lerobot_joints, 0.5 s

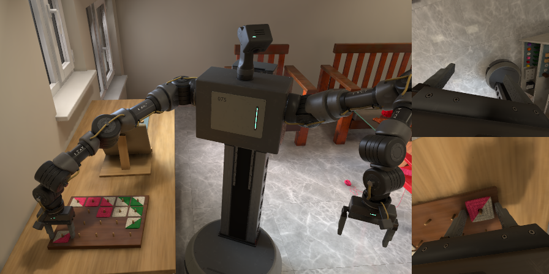R joints 84 27 -121 25 -69 28 71, 641 -493 33, 0 0 -100, 40 -92 0, 64. L joints -33 130 17 110 -56 23 135, 446 481 229, 0 0 -100, 0 -100 0, 110. Torso joints 715. Base. Camera 1224 287 947, -80 -31 -51, -36 93 1
{"right_j1.pos": 84.2, "right_j2.pos": 26.9, "right_j3.pos": -121.3, "right_j4.pos": 24.7, "right_j5.pos": -69.1, "right_j6.pos": 28.0, "right_j7.pos": 70.8, "right_grip.pos": 59, "left_j1.pos": -33.2, "left_j2.pos": 130.4, "left_j3.pos": 16.7, "left_j4.pos": 110.5, "left_j5.pos": -56.4, "left_j6.pos": 22.9, "left_j7.pos": 135.3, "left_grip.pos": 100, "t1.pos": 715.1, "forward.pos": 0.0, "left.pos": 0.0, "turn_left.pos": 0.0}

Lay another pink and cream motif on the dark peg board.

{"right_j1.pos": 85.8, "right_j2.pos": 28.7, "right_j3.pos": -118.6, "right_j4.pos": 27.7, "right_j5.pos": -71.1, "right_j6.pos": 24.9, "right_j7.pos": 70.5, "right_grip.pos": 62, "left_j1.pos": -33.1, "left_j2.pos": 130.4, "left_j3.pos": 16.7, "left_j4.pos": 110.6, "left_j5.pos": -56.5, "left_j6.pos": 22.9, "left_j7.pos": 135.3, "left_grip.pos": 100, "t1.pos": 715.1, "forward.pos": 0.0, "left.pos": 0.0, "turn_left.pos": 0.0}
